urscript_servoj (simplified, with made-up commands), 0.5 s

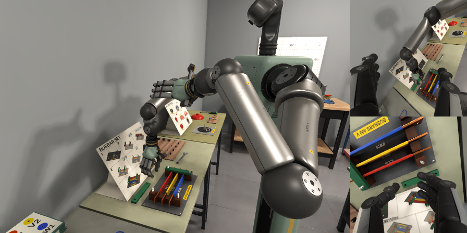R joints 74 24 -98 85 -73 -12 102, 523 -96 965, 0 4 -100, 67 74 3, 39, tips 0 -29 145, 23 27 147, 0 27 147, -23 27 146. L joints 42 52 -14 145 -65 0 163, 435 50 1381, 37 -85 -37, -89 -21 -42, 126, tips 0 76 145, 23 -74 147, 0 -74 147, -23 -74 147. Torso joints 933. Base. Camera 489 806 1548, -8 -95 -31, -100 8 1
right: servoj([1.2997, 0.4137, -1.7063, 1.4851, -1.2687, -0.2097, 1.7823])
right: rq_move(176)
right: set_thumb([0.000, -0.029, 0.145])
right: set_index([0.023, 0.027, 0.147])
right: set_middle([0.000, 0.027, 0.147])
right: set_ring([-0.023, 0.027, 0.146])
left: servoj([0.7373, 0.9067, -0.2399, 2.5224, -1.1316, -0.0040, 2.8393])
left: rq_move(0)
left: set_thumb([0.000, 0.076, 0.145])
left: set_index([0.023, -0.074, 0.147])
left: set_middle([0.000, -0.074, 0.147])
left: set_ring([-0.023, -0.074, 0.147])
set_torso([0.933])
set_base([0.000, 0.000, 0.0000])

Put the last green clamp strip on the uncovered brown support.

right: servoj([1.2995, 0.4243, -1.7050, 1.5016, -1.2679, -0.2141, 1.7871])
right: rq_move(177)
right: set_index([0.023, 0.028, 0.147])
left: servoj([0.7480, 0.9025, -0.2451, 2.5338, -1.1364, -0.0118, 2.8538])
set_base([0.045, 0.052, -0.0645])
